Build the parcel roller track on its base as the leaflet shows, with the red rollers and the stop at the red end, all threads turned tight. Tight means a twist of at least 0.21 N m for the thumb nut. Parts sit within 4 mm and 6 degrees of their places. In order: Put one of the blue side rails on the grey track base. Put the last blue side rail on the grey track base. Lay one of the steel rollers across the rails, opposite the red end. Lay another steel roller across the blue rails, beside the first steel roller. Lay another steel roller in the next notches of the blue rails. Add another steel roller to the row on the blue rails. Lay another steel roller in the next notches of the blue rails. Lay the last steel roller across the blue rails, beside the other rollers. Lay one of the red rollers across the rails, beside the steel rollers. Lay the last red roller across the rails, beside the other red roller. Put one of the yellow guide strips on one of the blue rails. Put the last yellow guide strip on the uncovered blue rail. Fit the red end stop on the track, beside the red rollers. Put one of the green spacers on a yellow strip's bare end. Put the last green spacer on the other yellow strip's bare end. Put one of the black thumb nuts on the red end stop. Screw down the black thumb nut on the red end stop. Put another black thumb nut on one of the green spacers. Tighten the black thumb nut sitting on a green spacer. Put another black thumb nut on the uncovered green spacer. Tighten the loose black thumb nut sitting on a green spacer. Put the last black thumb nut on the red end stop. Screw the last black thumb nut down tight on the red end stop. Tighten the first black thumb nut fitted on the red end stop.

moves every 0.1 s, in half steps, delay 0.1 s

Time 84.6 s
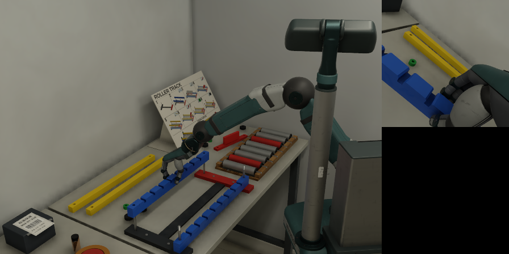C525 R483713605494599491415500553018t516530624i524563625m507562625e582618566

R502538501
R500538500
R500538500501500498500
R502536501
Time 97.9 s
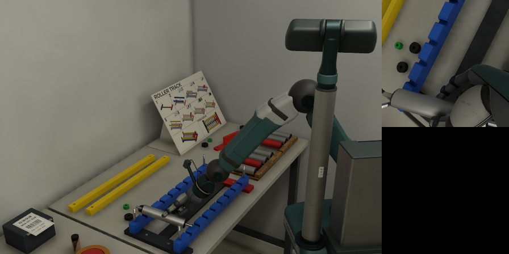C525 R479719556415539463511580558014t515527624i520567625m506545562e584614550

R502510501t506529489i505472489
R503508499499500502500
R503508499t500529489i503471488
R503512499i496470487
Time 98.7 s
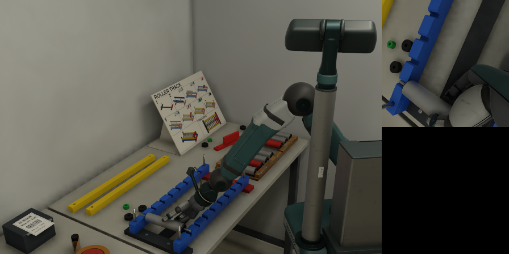C525 R479725555413535464510582556014t521527624i515567625m506545562e580617550

R502508501t499529489
hold
hold
hold
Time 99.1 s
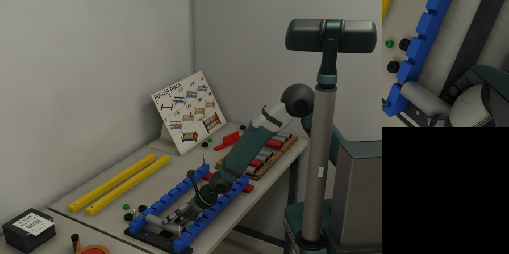C525 R479726556413535464510582556014t520527624i515567625m506545562e579617550

R500502500t500522493i504478493
Rt500508498i501492498
Rt500499500i500501500
Rt500497500i499503500
Rt500496500i500505500
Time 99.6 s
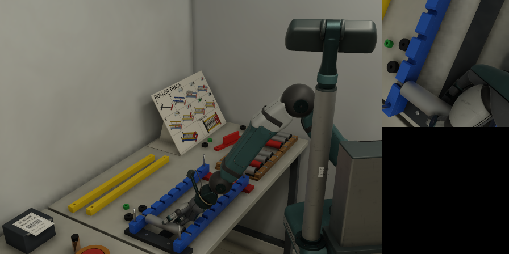C525 R479727556413535464510582556016t520525624i515567625m506545562e579617550

Rt497493500i500508500m500499505
Rt495494500i500504500m500499506
R500498500500500500500t496497500m500500506
R501496503t498500500m500500506
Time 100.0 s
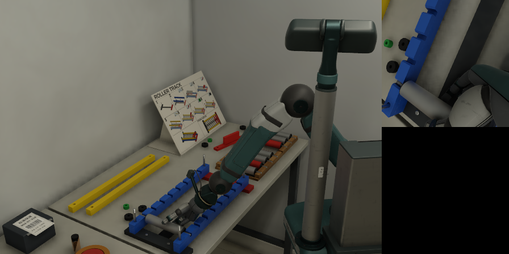C525 R479727556413535464510582556025t518519624i515574625m506544566e578618550

R509482513503500499500t499501500m500500506
R518466526503502499500
R535458543504504500500
R550458559507504499500m500500501
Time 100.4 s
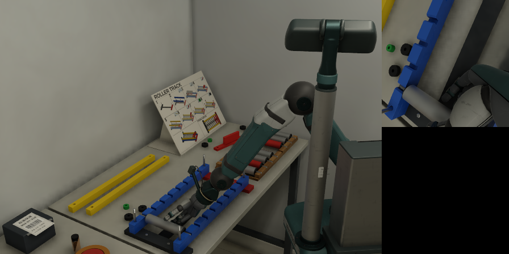C525 R481723558413536465511581557025t516519624i515574625m506544573e582615551

R562462571510506498500
R566466575510508498500
R568472576508508497500
R570476577509510495500
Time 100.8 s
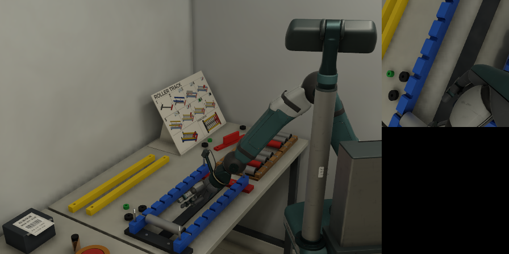C525 R494715573412538472514578562025t515519624i515574625m506544574e595609554

R571478580509510495500
R571480580509512495500
R572480581509514495500
R572480581509514495500
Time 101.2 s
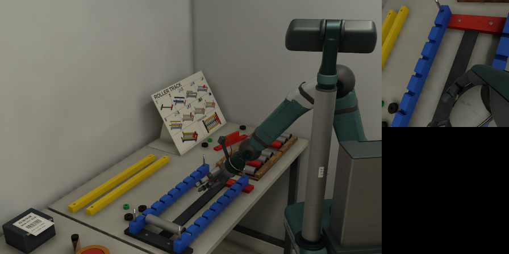C525 R509710589412543481521573565025t515519624i515574625m506544574e608605554

R572480581509514495500
R572480581509514495500
R574480582507516494500
R575478580508516493500
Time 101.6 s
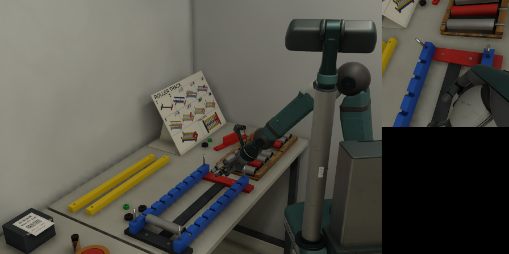C525 R525705606412546492530568567025t515519624i515574625m506544574e617603553

R576478578508516493500
R579480577506516492500
R582480574506516492500
R584478571506516492500
